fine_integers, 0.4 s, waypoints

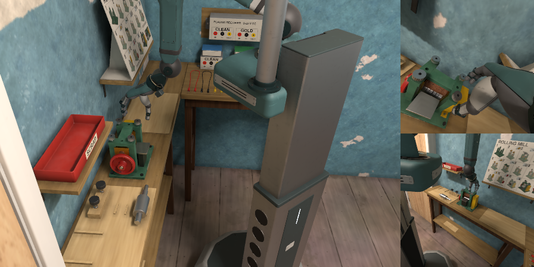R 387 344 196, 3 9 -100, 75 65 8, 73, tips 15 5 124, 24 92 126, 6 93 125. Base. Camera -622 808 890, 65 -49 -58, -59 -81 2
38695,34404,19586,-12929,-28473,-1398,7280,1501,476,12442,2363,9216,12551,645,9296,12519,0,0,0

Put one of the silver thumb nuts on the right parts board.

38535,34460,19376,-13945,-27136,-1293,3928,1495,1942,12443,2360,7505,12545,643,7335,12523,-7,0,1
